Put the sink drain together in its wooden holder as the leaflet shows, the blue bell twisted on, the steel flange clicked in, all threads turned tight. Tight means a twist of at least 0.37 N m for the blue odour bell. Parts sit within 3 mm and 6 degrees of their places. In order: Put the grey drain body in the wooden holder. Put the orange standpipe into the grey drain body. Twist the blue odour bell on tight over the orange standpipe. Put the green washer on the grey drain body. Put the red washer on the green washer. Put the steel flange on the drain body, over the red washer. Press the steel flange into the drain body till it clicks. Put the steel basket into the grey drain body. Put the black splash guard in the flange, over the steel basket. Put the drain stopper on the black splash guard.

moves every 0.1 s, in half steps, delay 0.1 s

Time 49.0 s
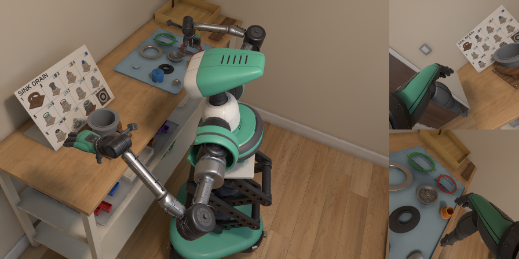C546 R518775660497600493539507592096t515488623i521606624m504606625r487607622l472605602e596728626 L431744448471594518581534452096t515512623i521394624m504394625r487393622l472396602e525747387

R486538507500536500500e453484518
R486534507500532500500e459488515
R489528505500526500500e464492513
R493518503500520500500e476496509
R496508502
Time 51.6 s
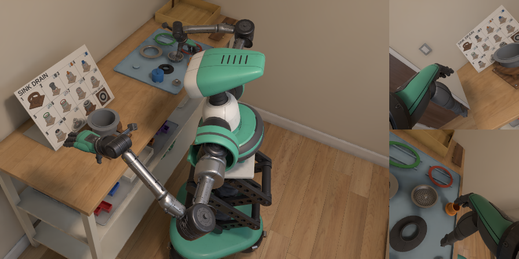C546 R514784661495600494565507576096t515488623i521601625m504606625r487607622l472605602e583724631 L431744448471594518581534452096t515512623i521394624m504394625r487393622l472396602e525747386

hold
Ri500494500
Ri500494499
hold
hold
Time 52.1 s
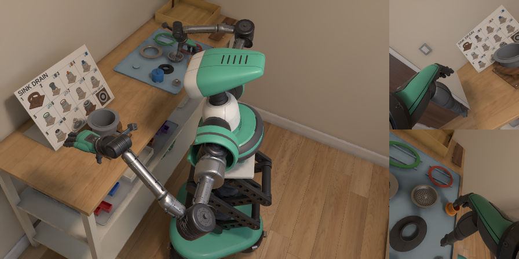C546 R514784661495600494565507576095t516488623i521590626m504606625r487607622l472605602e583724631 L431744448471594518581534452096t515512623i521394624m504394625r487393622l472396602e525747386

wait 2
R500510500
R500520500
R500528500
R500526500502500499500
R500526500
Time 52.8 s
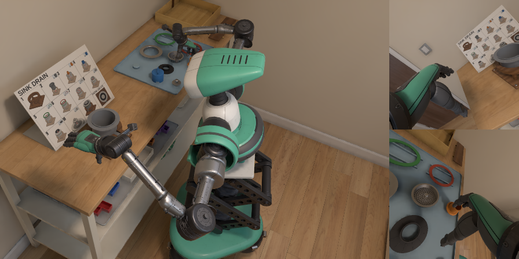C546 R514788662495600494565507576094t516488623i521587625m504606625r487607622l472605602e583725632 L431744448471594518581534452096t515512623i521394624m504394625r487393622l472396602e525747386

R500526500
R500524500
R502520499
R502510499
hold
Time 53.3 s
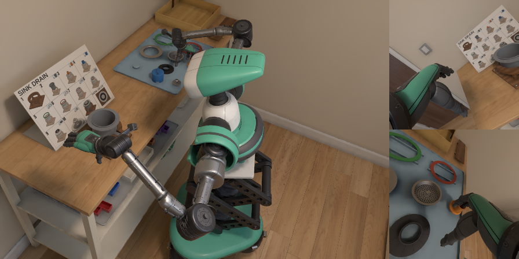C546 R514794662495600495565507576094t516488623i521587625m504606625r487607622l472605602e581725632 L431744448471594518581534452096t515512623i521394624m504394625r487393622l472396602e525747386

hold
Rm500506499r500498500
Rr500494501
hold
Rm500503499r500495501
Rm501504499r499494501
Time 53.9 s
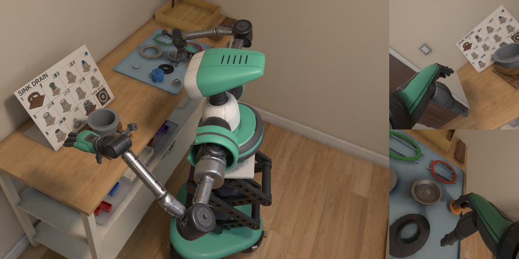C546 R514794662495600495565507576096t516488623i521587625m504611625r487603622l472605602e582725632 L431744448471594518581534452096t515512623i521394624m504394625r487393622l472396602e525747386

Rm501505499
Rm502505498
R500500500m503505498
Rm503505498
Rm503504499
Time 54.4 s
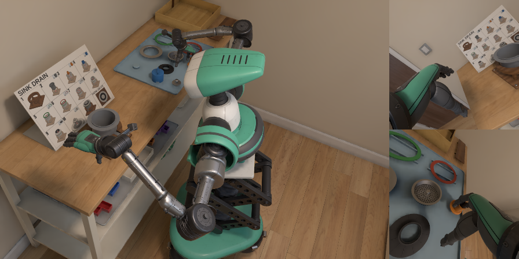C546 R514794662495600495565506576096t516488623i521587625m504613624r488601622l472605602e582725632 L431744448471594518581534452096t515512623i521394624m504394625r487393622l472396602e525747386

Rm503503499
Rm503502500
hold
R500488500m502502500
R500466500m502503500
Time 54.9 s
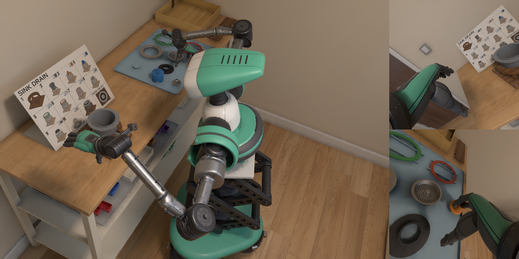C546 R514794662496600495565506576096t516488623i521587625m504613624r488601622l472605602e581725632 L431744448471594518581534452096t515512623i521394624m504394625r487393622l472396602e525747386

R500436500m502504499r499497501
R500412500498502501500m501506498e506468484
R496408487498494501500e502446472
R485422459500480500500m501506498e502436466
R474448432500468500500e502448468
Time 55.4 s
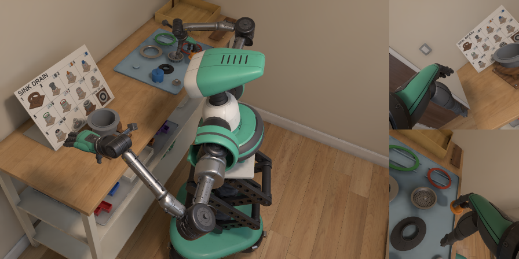C546 R514778661495600495565507576096t516488623i521587625m504614624r488601623l472605602e583719629 L431744448471594518581534452096t515512623i521394624m504394625r487393622l472396602e525747387

R470468419500462500500e504472480
R469484417498460501500m502503499
R469488417498458501500
R469488417498458501500
R469488415498460501500
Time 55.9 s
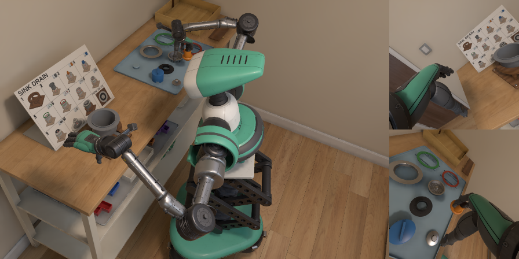C546 R507770642497600494537507593096t516488623i521587625m503615624r488601623l472605602e584712625 L431744448471594518581534452096t515512623i521394624m504394625r487393622l472396602e525747387

R469488417498460501500
R470488419498460501500
R472488423498458501500
R473488424498458501500
R474488426498460501500
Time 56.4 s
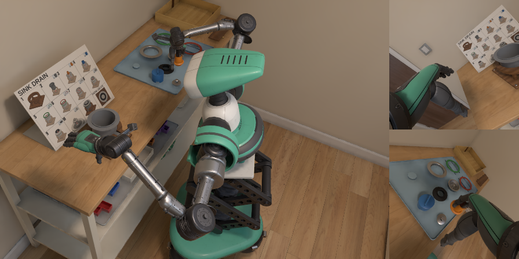C546 R500767621500600493503507600096t516488623i521587625m503615624r488601623l472605602e580714628 L431744448471594518581534452096t515512623i521394624m504394625r487393622l472396602e525747387

R474488426498460501500
R474488426498460501500
R475488428498458501500r498497500
R473486429498460501500
R472486431498460501500m502503499
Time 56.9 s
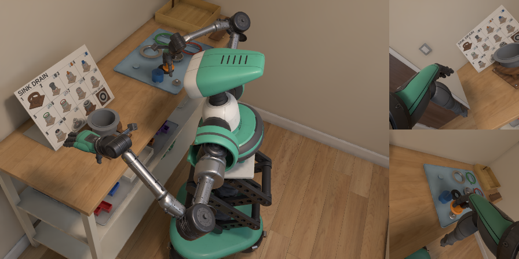C546 R494765602502600494467507594096t516488623i521587625m503615624r488601623l472605602e572713629 L431744448471594518581534452096t515512623i521394624m504394625r487393622l472396602e525747387

R471486434498460501500
R472488436498458501500m502502499e472482493
R473488438498460501500e472484493
R471488439498460501500m502503499
R469486439498460501500r499497501
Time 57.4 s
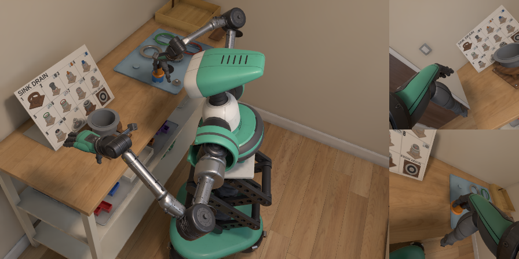C546 R487762586505600495437507577096t516488623i521587625m504614624r487601622l472605602e565706626 L431744448471594518581534452096t515512623i521394624m504394625r487393622l472396602e525747387

R469486439496458502500
R470486441497460504500
R469488444499460503500
R467486445498460501500
R465486446498458501500
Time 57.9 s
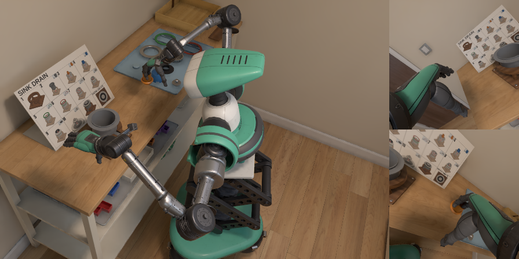C546 R480759570506600497414507550096t516488623i521587625m503614624r488601622l472605602e558701622 L431744448471594518581534452096t515512623i521394624m504394625r487393622l472396602e525747387

R463486447498460501500
R463488449499460503500
R461488450499460503500r499496501
R461488450498460501500
R459488451498460501500
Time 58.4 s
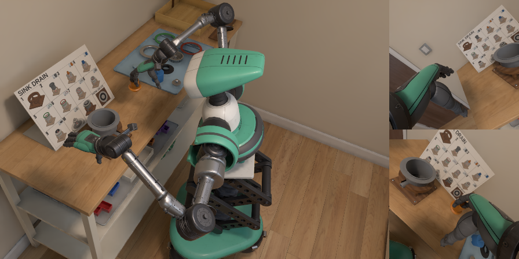C546 R471756557507600499402507516096t516488623i521587625m503614624r488601623l472605602e549698618 L431744448471594518581534452096t515512623i521394624m504394625r487393622l472396602e525747387

R460488453498460501500
R459490455499460503500
R459492455499460503500
R457496456498460501500e444518494
R458498458498460501500e436530500
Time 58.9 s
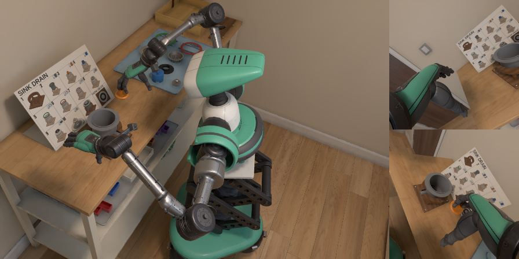C546 R461754545507600502402507481096t516488623i521587625m503614624r488601623l472605602e537698614 L431744448471594518581534452096t515512623i521394624m504394625r487393622l472396602e525747387

R457500461498460501500r499497500e432538501
R457498461499460503500e434538496
R457500461499462503500e435538489
R459502460498462501500r499497501e437540484
R462508463500470500500e442538481
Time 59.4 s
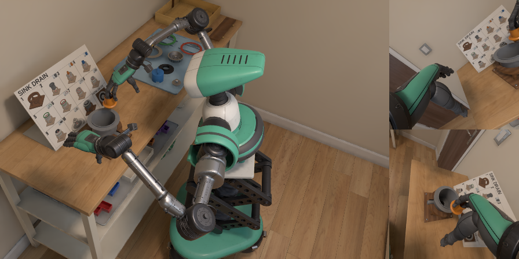C546 R450753534506600504415507448096t516488623i521587625m503614624r488601622l472605602e520706612 L431744448471594518581534452096t515512623i521394624m504394625r487393622l472396602e525746386

R470518465500482500500e436558486
R479518475e442574499
R490512489e464556504
hold
hold
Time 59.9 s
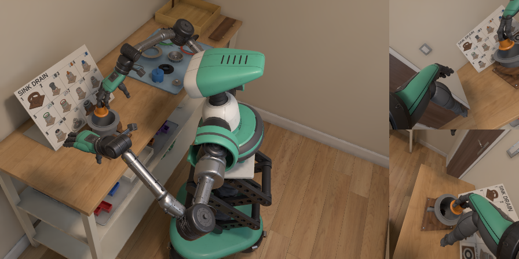C546 R444757526506600504423507436096t516488623i521587625m504614624r488601623l472605602e507720610 L431744448471594518581534452096t515512623i521394624m504394625r487393622l472396602e525747386

hold
hold
hold
hold
R505518496500498500500
R509540491
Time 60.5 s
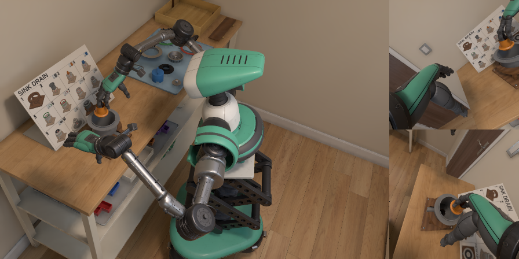C546 R444757526505600504423507436096t516488623i521587625m504614624r488601623l472605602e507720610 L431744448471594518581534452096t515512623i521394624m504394625r487393622l472396602e525747387

R511566490
R509580491e494526510
R506586495e492532511
R504582498e493528508
R501568502e493522503
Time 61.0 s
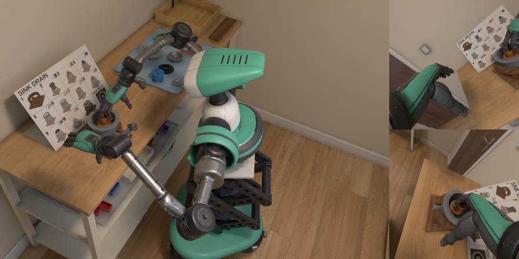C546 R445772524505600504424507436096t516488623i521587625m504614624r488601623l472605602e505725612 L431744448471594518581534452096t515512623i521394624m504394625r487393622l472396602e525746386

R500550500e495516503
R500526500e496510502
R502510499
hold
hold
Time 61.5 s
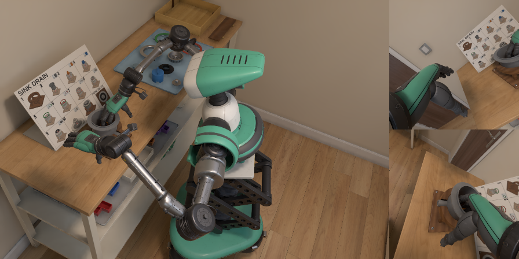C546 R445784525506600504424507436096t516488623i521587625m504614624r488601623l472605602e504728612 L431744448471594518581534452096t515512623i521394624m504394625r487393622l472396602e525747387

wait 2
R500502500
R500506500
R500510500
R501510502500502500500
R503510501
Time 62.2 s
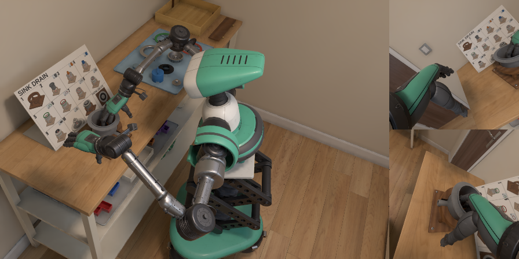C546 R445785525505600504424507436096t516488623i521587625m504614624r488601623l472605602e504729612 L431744448471594518581534452096t515512623i521394624m504394625r487393622l472396602e525747387

R503510501
R500510500
R500512500
R500512500
R502512499
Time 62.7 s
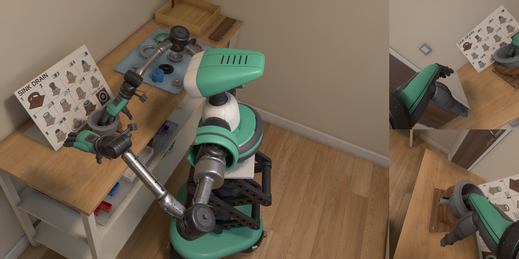C546 R445787525505600504423507436096t516488623i521587625m504614624r488601623l472605602e504729612 L431744448471594518581534452096t515512623i521394624m504394625r487393622l472396602e525747387

R502508499
Rm501502499
R500504500502500499500
Rm502502500
R500500500500500500500
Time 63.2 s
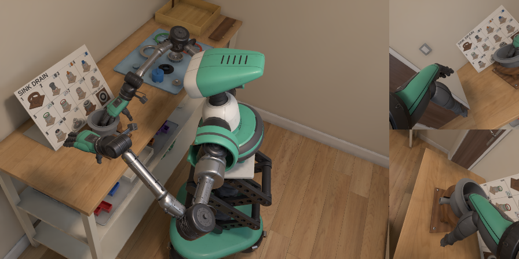C546 R445789525505600504423506436096t516488623i521587625m503614624r488601623l472605602e504730612 L431744448471594518581534452096t515512623i521394624m504394625r487393622l472396602e525747387

hold
Rm502502499
hold
hold
hold
R503500501502500499500m501503499r500501500
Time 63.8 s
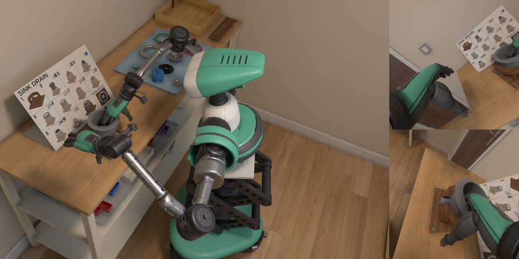C546 R445789525505600504423506437096t516488623i521587625m503613624r488601623l472605602e504730612 L431744448471594518581534452096t515512623i521394624m504394625r487393622l472396602e525747387

Rr499503500
Rm501503499r499505499
Rr499505499
Rr499505498
Rm501502500r499504499
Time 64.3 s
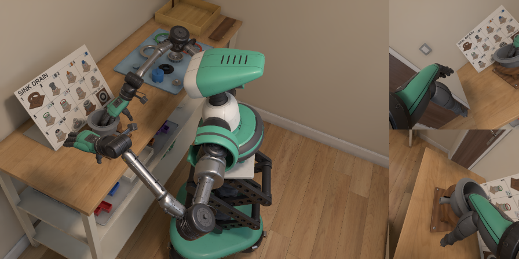C546 R446789525505600504423507437096t516488623i521587625m504616623r487607622l472605602e504729612 L431744448471594518581534452096t515512623i521394624m504394625r487393622l472396602e525747387

R500498500r500502500
Rr500499501
Rm501501499r501499501
Rm501502499
hold
